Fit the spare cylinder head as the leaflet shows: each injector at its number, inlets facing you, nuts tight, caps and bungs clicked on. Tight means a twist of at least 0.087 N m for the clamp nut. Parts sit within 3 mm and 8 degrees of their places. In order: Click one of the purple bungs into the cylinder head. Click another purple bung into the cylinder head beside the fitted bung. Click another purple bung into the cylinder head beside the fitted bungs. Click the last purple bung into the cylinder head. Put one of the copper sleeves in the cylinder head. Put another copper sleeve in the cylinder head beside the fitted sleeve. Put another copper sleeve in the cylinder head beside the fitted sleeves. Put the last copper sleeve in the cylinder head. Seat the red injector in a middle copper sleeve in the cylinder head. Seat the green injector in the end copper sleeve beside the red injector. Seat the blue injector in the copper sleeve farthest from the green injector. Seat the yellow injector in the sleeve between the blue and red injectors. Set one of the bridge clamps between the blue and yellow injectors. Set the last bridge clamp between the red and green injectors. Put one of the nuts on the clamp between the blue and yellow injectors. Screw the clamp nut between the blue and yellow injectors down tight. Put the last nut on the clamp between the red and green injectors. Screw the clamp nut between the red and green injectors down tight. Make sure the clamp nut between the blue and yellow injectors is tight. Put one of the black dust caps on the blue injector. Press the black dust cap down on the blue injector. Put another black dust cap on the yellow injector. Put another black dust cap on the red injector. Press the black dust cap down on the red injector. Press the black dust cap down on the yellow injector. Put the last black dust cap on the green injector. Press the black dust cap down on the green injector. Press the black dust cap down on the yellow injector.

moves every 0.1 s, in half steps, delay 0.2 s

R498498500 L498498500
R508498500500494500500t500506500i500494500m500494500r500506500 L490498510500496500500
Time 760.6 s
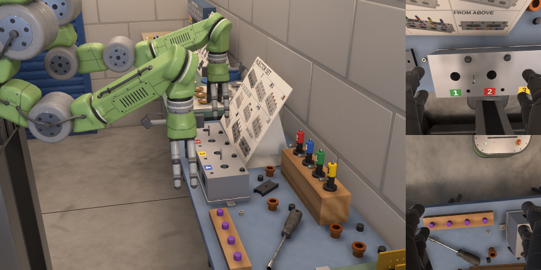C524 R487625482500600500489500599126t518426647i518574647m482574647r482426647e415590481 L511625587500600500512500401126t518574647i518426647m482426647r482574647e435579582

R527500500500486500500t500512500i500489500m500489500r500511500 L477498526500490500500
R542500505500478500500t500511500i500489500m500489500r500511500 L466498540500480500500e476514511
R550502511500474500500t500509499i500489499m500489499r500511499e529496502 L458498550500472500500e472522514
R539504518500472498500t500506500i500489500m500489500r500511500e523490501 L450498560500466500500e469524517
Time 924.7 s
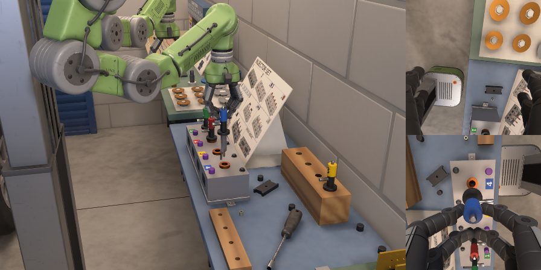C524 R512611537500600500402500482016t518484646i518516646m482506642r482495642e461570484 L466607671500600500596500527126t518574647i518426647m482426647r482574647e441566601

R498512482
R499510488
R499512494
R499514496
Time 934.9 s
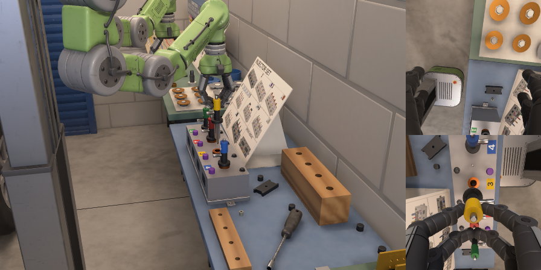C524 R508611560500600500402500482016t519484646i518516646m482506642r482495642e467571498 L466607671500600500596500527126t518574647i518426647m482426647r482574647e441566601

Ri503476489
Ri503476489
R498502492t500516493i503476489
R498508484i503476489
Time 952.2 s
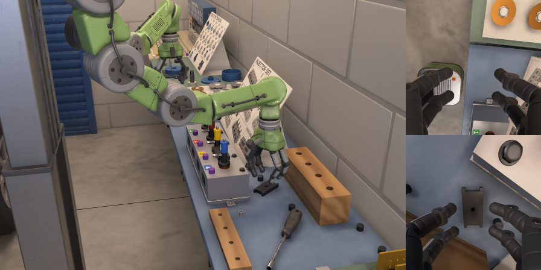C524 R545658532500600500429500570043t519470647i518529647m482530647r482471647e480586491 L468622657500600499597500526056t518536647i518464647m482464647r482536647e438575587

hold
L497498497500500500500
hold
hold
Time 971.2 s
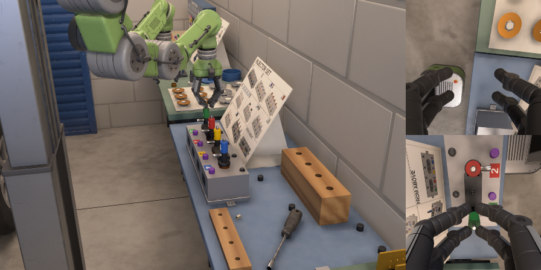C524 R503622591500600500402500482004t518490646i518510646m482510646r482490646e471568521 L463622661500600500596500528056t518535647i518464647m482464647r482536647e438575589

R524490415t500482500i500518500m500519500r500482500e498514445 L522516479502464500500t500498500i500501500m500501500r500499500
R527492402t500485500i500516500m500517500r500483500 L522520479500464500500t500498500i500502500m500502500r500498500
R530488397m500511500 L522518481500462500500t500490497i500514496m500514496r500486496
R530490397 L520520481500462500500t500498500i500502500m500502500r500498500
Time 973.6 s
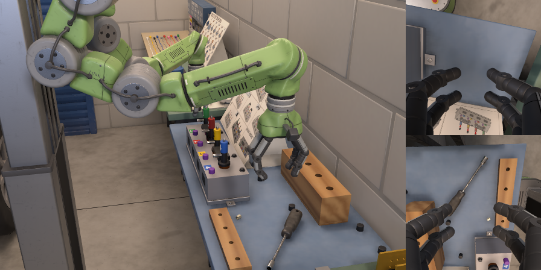C524 R542621465499600501402500482055t518464646i518535646m482536646r482464646e467571468 L494648638499600500461500592034t518525647i518475646m482476646r482524646e443592581

R513504450 L523518483500462498500
R507500474 L521518483500462498500
L521520483500464500500
L521518483500464500500
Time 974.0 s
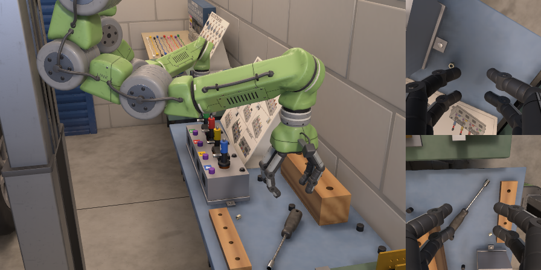C524 R546622453499600501402500482055t518464646i518535646m482536646r482464646e470571466 L499652635500600500439500579034t518525647i518475646m482476646r482524646e444594581

L521518483500464498500
L520518481500464498500
L519516484500468500500
L512508489500480500500
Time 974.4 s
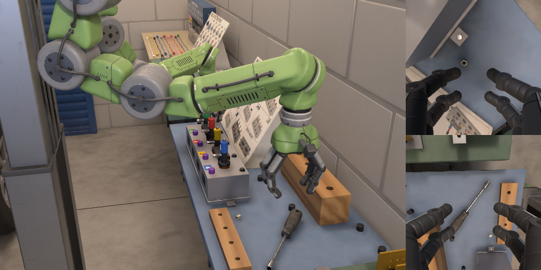C524 R546622453500600500402500482055t518464646i518535646m482536646r482464646e471571465 L503657631500600500420500560034t518525647i518475646m482476646r482524646e445595581

hold
L498498500
hold
hold
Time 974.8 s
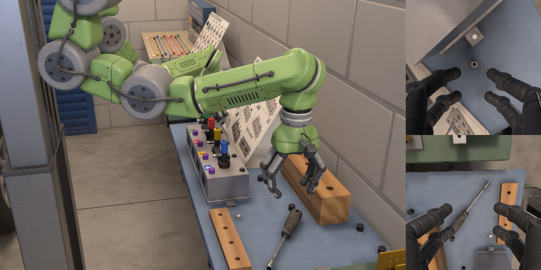C524 R546622453500600500402500482055t518464646i518535646m482536646r482464646e471571465 L506658630499600500413499550034t518525647i518475646m482476646r482524646e446595581

hold
hold
L498498500
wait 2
L498500500
hold
L498512498500498500500t500494500i500505500m500505500r500495500
L497534497t500489500i500511500m500511500r500489500
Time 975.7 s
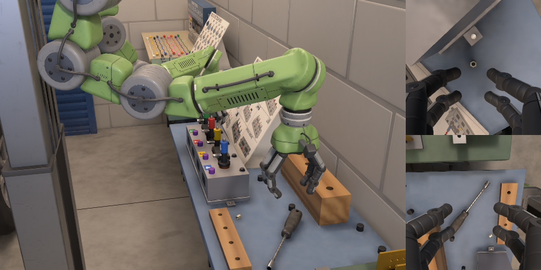C524 R546622453500600500402500482055t518464646i518535646m482536646r482464646e471571465 L506658630500600500413500550034t518525647i518475646m482476646r482524646e446595581

L497546497t500488500i500512500m500512500r500488500
L498544498500498498500t500495500i500505500m500505500r500495500
L498528500t500491497i500512496m500512496r500488496
L498512498502498500500t500498500i500502500m500502500r500498500
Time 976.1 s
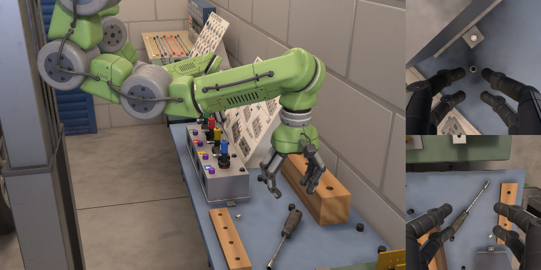C524 R546622453500600500402500482055t518464646i518535646m482536646r482464646e471571465 L505666629499600500413500549014t518514647i518485647m482485647r482515647e447596581

Lt500495499i500507498m500507498r500493498
L497502497t500485493i500521490m500518491r500482491
Lt500476486i500534478m500532479r500468479
Lt500478487i500531480m500526483r500474483
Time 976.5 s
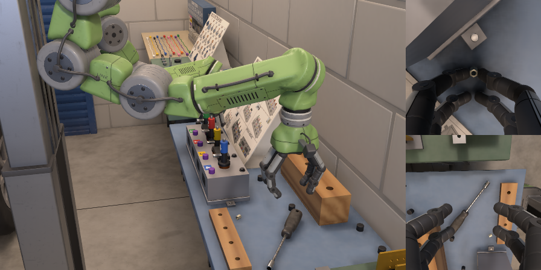C524 R546622453500600500402500482055t518464646i518535646m482536646r482464646e471571465 L505668630500600501412499548007t518511646i518489646m482491645r482508645e447596581

Lt500479489i500529483m500524486r500476486
Lt500480490i500528484m500523487r500477487
hold
Lt500481490i500528485m500522487r500478487
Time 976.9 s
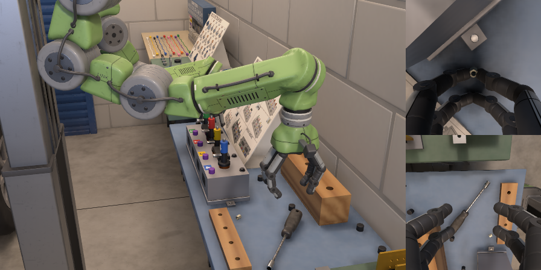C524 R546622453500600500402500482055t518464646i518535646m482536646r482464646e471571465 L505668630499600501412499548004t518509645i518490645m482495643r482505643e447596581

Li500527485
Lt500482491i500526486m500521488r500479488
Lr500480488
L498500498i500525487m500520489r500480489
L498496498t500483492
L498486498500502500500m500519489r500481489
L498470500500506498500
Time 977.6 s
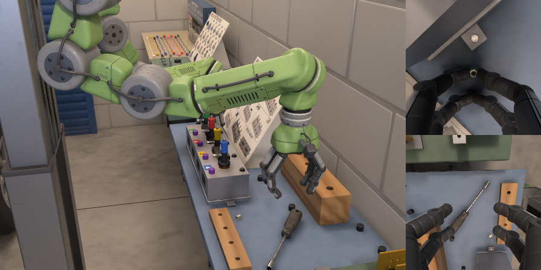C524 R546622453500600500402500482055t518464646i518535646m482536646r482464646e471571465 L505668630500600500412499548004t518510645i518490645m482495643r482505643e447596581

L498456500500514498500t500484492i500524488m500518490r500482490
L498444500500524500500i500523489m500517491r500483491
L498436498500532502500t500485492i500522489m500516491r500484491
L500428498500536500500t500485493i500521489m500516492r500484492
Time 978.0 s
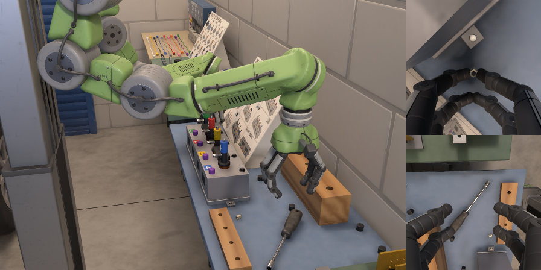C524 R546622453500600500402500482055t518464646i518535646m482536646r482464646e471571465 L505663630501600500415500552004t518510646i518490645m482495643r482505643e446596580

L500426498498538500500t500486493m500515492r500485492
L500424500498538502500
L500424500500538502500i500520490
L498424500500538500500
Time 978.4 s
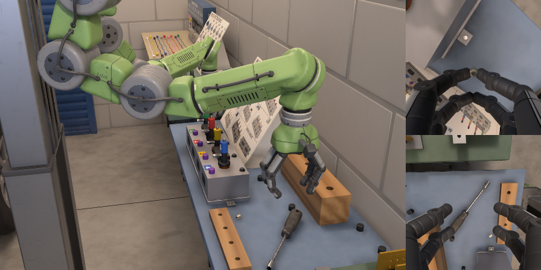C524 R546622453500600500402500482055t518464646i518535646m482536646r482464646e471571465 L505648629501600500431500572005t518510646i518490645m482495643r482505643e446593580

L500424498498538500500
L501426496498538502500
L504434489500540502500t500487494m500514493r500486493
L508444480500540500500
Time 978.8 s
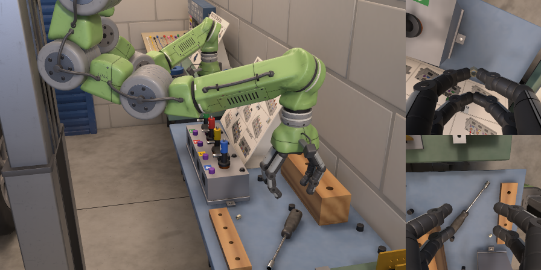C524 R546622453500600500402500482055t518464646i518535646m482536646r482464646e471571465 L505632629501600500453500588005t518510646i518490645m482495643r482505643e447588581

L511460469498538500500
L513474458498536502500
L517486449500538502500i500519491
L520492440500538500500r500487493
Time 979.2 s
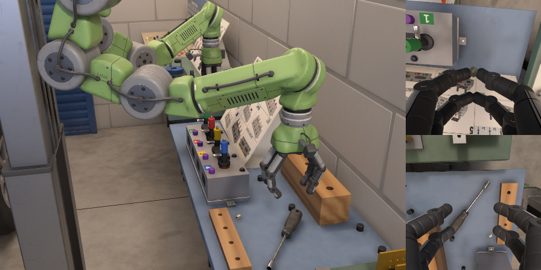C524 R546622453500600500402500482055t518464646i518535646m482536646r482464646e471571465 L508620624500600500484500599005t518510646i518490645m482495644r482505644e448581580

L520498434498538500500m500513493
L524500431498538500500i500518491
L523498429500538498500
L522500425500538498500
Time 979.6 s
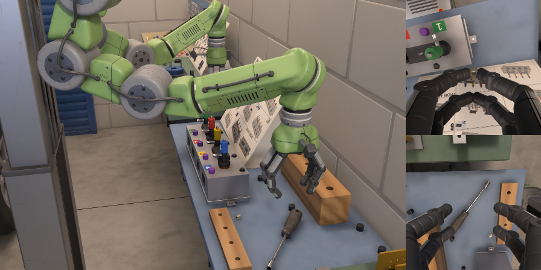C524 R546622453500600500402500482055t518464646i518535646m482536646r482464646e471571465 L512618613500600500509500600005t518510646i518490645m482495644r482505644e448580577

L520500424498536500500
L516498425498536500500
L512498424500538498500
L508500425500538498500
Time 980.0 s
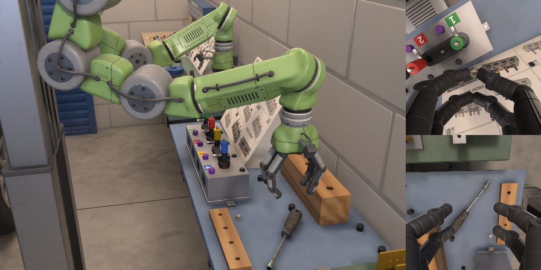C524 R546622453500600500402500482055t518464646i518535646m482536646r482464646e471571465 L517619597500600501536500593005t518510646i518490645m482495644r482505644e448580573

L504500427498538500500
L501500430498538500500
L497500429498536500500
L490502420498536500500
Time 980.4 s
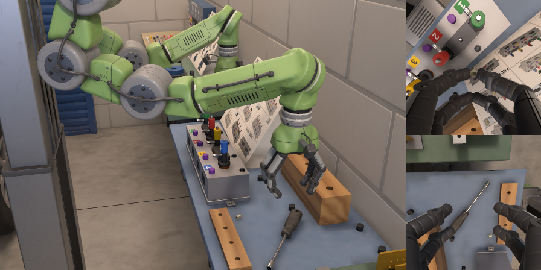C524 R546622453500600500402500482055t518464646i518535646m482536646r482464646e471571465 L519619581500600501561499580005t518510646i518490645m482495644r482505644e446579569

L483506414498536500500
L478508411498536498500
L477508415498536498500
L478508421500536500500
